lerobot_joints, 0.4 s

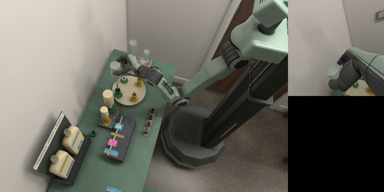R joints -29 26 127 -52 -102 90, 650 117 351, 79 17 -58, 21 -98 0, 31, tips 19 21 148, 19 89 150, 8 53 77, -14 51 68. Torso joints 574. Base. Camera 375 775 1361, 7 -46 -88, -97 -25 5
{"j1.pos": -29.2, "j2.pos": 26.3, "j3.pos": 127.1, "j4.pos": -51.8, "j5.pos": -102.5, "j6.pos": 89.9, "grip.pos": 27, "thumb_x.pos": 19.0, "thumb_y.pos": 21.0, "thumb_z.pos": 148.5, "index_x.pos": 19.4, "index_y.pos": 89.1, "index_z.pos": 149.8, "middle_x.pos": 7.9, "middle_y.pos": 53.3, "middle_z.pos": 76.7, "ring_x.pos": -13.6, "ring_y.pos": 50.9, "ring_z.pos": 67.6, "t1.pos": 574.0, "forward.pos": 0.0, "left.pos": 0.0, "turn_left.pos": 0.0}

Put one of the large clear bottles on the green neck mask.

{"j1.pos": -29.2, "j2.pos": 25.1, "j3.pos": 126.8, "j4.pos": -51.6, "j5.pos": -101.1, "j6.pos": 91.2, "grip.pos": 14, "thumb_x.pos": 20.9, "thumb_y.pos": 42.8, "thumb_z.pos": 144.5, "index_x.pos": 22.1, "index_y.pos": 69.5, "index_z.pos": 145.8, "middle_x.pos": 7.9, "middle_y.pos": 53.4, "middle_z.pos": 76.6, "ring_x.pos": -13.6, "ring_y.pos": 51.0, "ring_z.pos": 67.5, "t1.pos": 574.1, "forward.pos": 0.1, "left.pos": 0.0, "turn_left.pos": 0.0}
